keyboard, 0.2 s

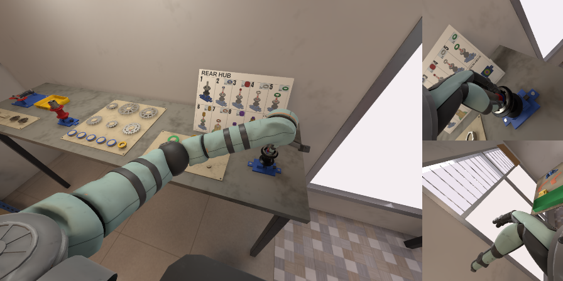R 359 -40 130, 4 -9 100, 100 4 -4, 81, tips 13 -10 103, 18 89 104, 3 90 105. L 209 433 387, 0 100 0, -34 0 -94, 12, tips 13 -24 105, 21 -48 105, 5 -51 105. Base. Head 18 41. Camera 548, -2 70 71, 100 2 0

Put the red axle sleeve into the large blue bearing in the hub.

L> x12 thumb 0 2 1
